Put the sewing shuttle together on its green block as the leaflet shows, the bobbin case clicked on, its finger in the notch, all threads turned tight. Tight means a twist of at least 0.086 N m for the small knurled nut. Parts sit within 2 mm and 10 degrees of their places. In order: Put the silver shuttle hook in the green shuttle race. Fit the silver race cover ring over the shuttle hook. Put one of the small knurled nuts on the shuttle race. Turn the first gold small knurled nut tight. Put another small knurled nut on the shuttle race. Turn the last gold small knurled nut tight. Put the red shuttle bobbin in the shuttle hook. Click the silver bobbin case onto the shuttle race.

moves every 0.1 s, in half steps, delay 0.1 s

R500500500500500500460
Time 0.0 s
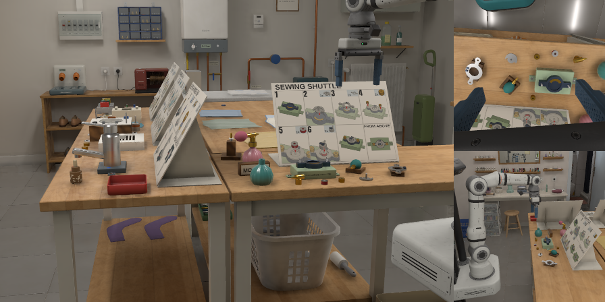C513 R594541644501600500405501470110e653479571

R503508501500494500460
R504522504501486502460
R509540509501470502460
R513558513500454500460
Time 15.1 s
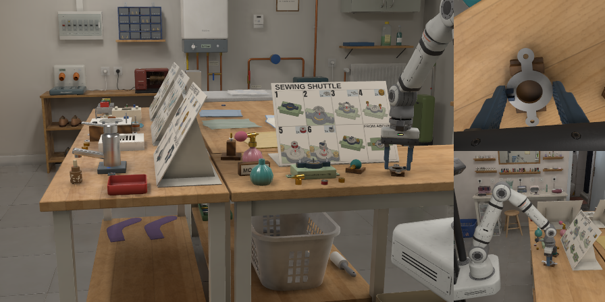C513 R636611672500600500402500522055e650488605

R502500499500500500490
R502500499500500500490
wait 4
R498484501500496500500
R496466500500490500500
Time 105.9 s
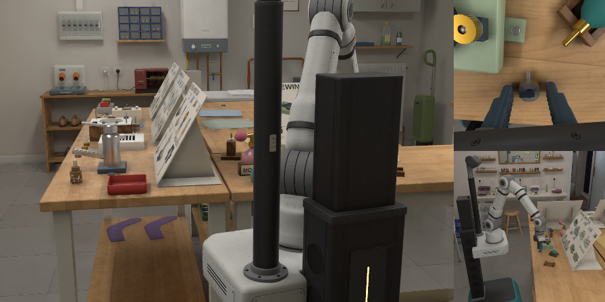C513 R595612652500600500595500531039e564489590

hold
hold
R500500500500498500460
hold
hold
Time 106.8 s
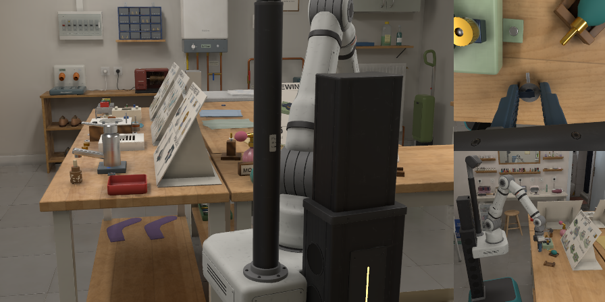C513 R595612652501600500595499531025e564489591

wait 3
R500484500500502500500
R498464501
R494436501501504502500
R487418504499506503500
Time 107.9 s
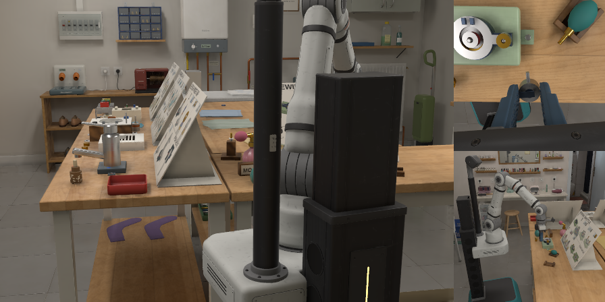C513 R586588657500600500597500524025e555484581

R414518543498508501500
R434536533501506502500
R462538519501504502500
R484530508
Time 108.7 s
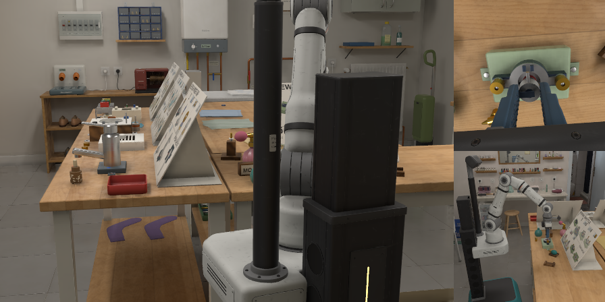C513 R568596666500600500598500518025e552486588

R502508499
R501514497500502500500
R499518498
R500516500
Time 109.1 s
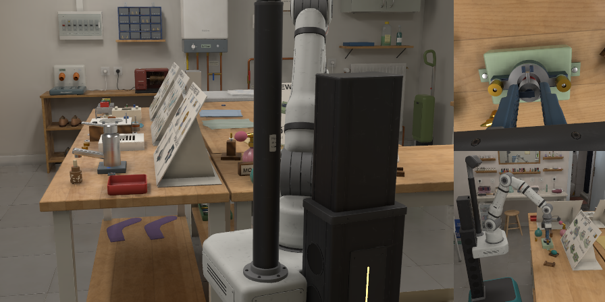C513 R568598665500600500599500517025e552487589

R500510500
hold
hold
hold
R500504500
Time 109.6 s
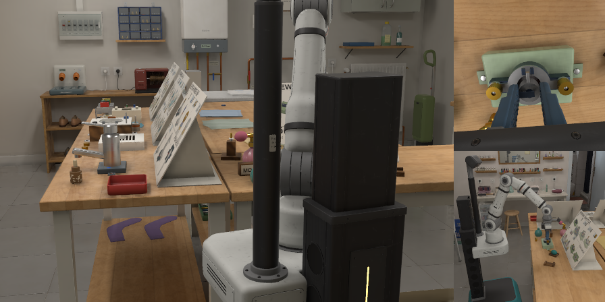C513 R568600665500600500599500517025e553487590

R500506500
R501510502
R500512500
R500512500
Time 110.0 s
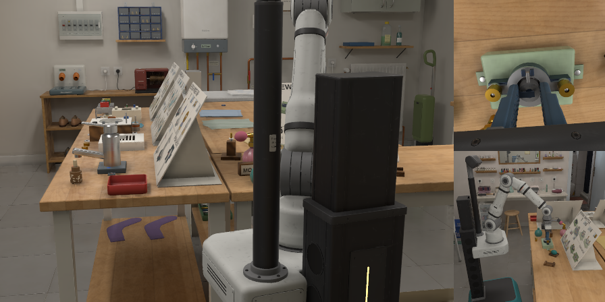C513 R568601666500600500599500517025e553488591

R500518500
R500522500
R500524500
R500524500
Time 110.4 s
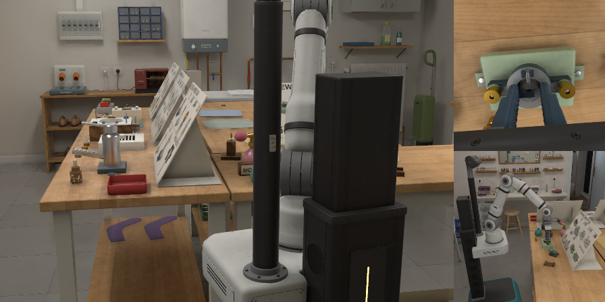C513 R568602666500600501599500517025e553488591

hold
hold
R500514500
R500508500
R500500500
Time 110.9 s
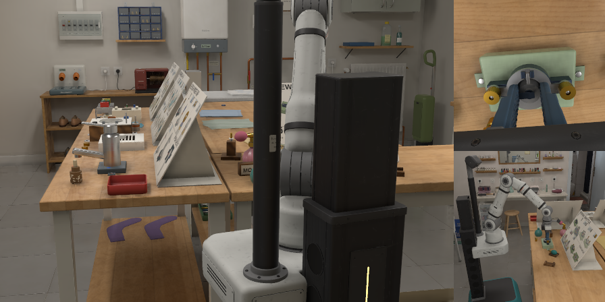C513 R568602666500600500599500517025e553488591

R500496500
R500494500
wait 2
R502498499
R502500499500500500510
hold
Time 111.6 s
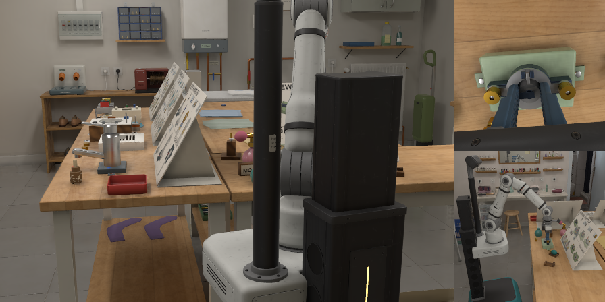C513 R568602666500600500599500517025e553488591

hold
hold
hold
hold
R499488498
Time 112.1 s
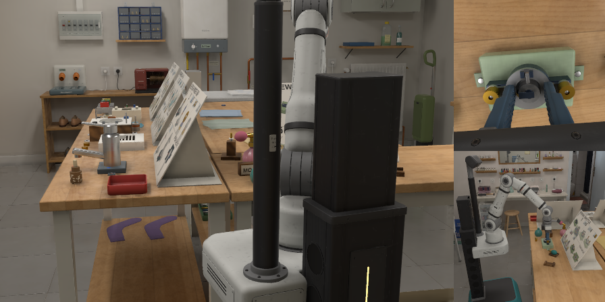C513 R568602666500600500599500517035e553488591

R499470498500500500540
R499448498500500500540
R498432501500500500540
R493416499500500500540
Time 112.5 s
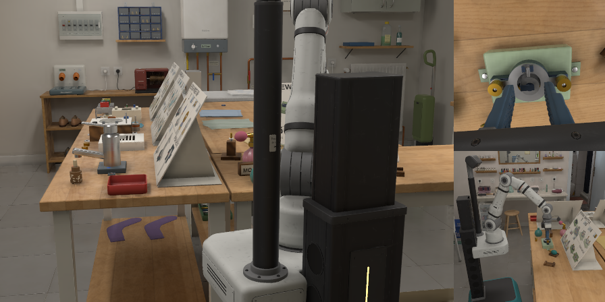C513 R568594666500600500599500517044e552486586

R486410494
R477420489
R471438488
R473460491
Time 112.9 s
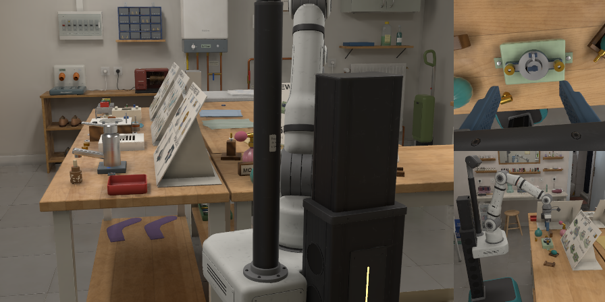C513 R565576664500600500599500517080e549482577

R481476494
R489488496
hold
R500500500
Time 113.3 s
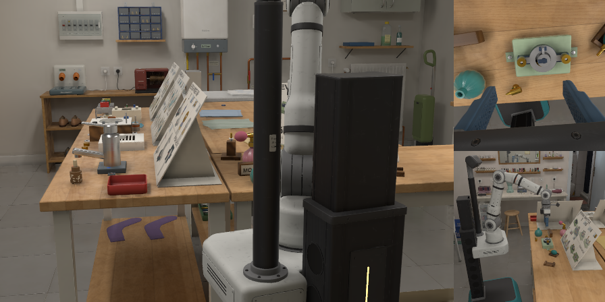C513 R561572663500600500599500517080e548482575

hold
hold
hold
hold
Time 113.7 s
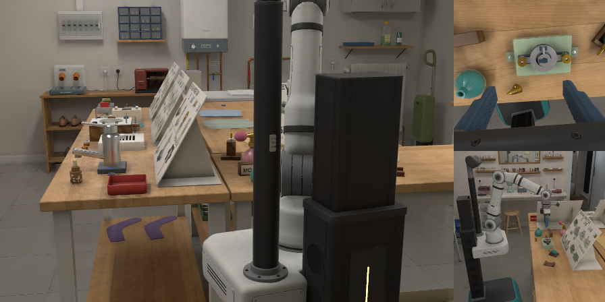C513 R561572663500600500599500517080e548482575

hold
hold
hold
hold
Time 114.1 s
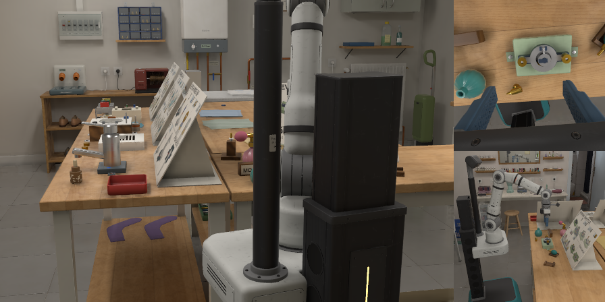C513 R561572663500600500599500517080e548482575

hold
hold
hold
hold
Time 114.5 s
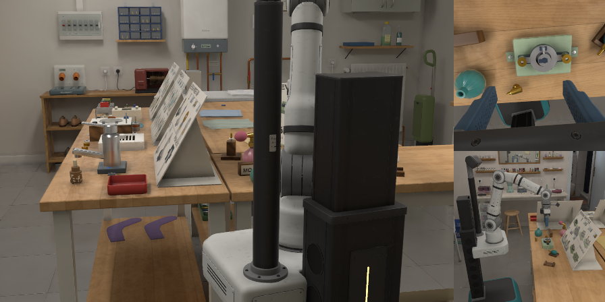C513 R561572663500600500599500517080e548482575

done
